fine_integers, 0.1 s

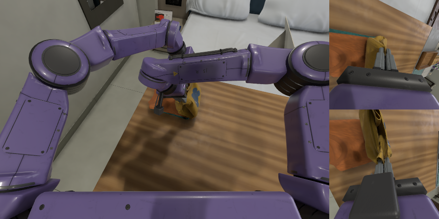R 459 -72 159, 22 -48 -85, -29 -86 41, 7. L 597 -113 166, 4 -48 -88, -29 -85 45, 7. Base. Head 0 57. Camera 120 0 607, 54 0 -84, 0 -100 0
45925,-7174,15868,26254,-3249,3907,651,59686,-11334,16565,26231,-3741,1453,739,0,0,0,-10,9994

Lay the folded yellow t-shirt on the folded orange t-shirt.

46445,-5672,14551,26216,-3280,3890,424,60328,-9726,15143,26122,-3780,1205,497,3,0,-2,-21,9980
